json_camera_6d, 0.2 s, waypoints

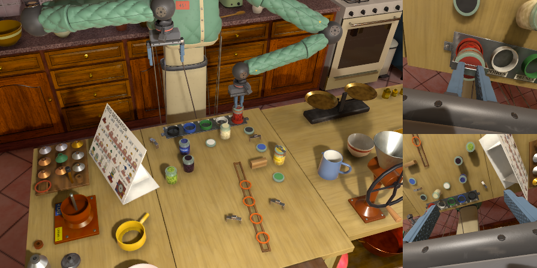R -136 -287 1446, 0 76 65, -98 14 -16, 110. L 199 -158 2010, 1 76 65, -96 18 -20, 19. Base. Camera 1297, 0 -76 -65
{"right": {"position": [-0.136, -0.287, 1.446], "rotation": [0.217, 0.634, -0.742, -0.976, 0.143, -0.163], "gripper": 0.110}, "left": {"position": [0.199, -0.158, 2.010], "rotation": [0.271, 0.624, -0.733, -0.963, 0.180, -0.203], "gripper": 0.019}, "base": [0.000, 0.000, 0.000]}

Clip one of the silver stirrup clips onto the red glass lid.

{"right": {"position": [-0.135, -0.286, 1.446], "rotation": [0.217, 0.635, -0.741, -0.976, 0.143, -0.163], "gripper": 0.110}, "left": {"position": [0.200, -0.155, 2.013], "rotation": [0.271, 0.624, -0.733, -0.963, 0.180, -0.203], "gripper": 0.000}, "base": [0.000, 0.000, 0.000]}
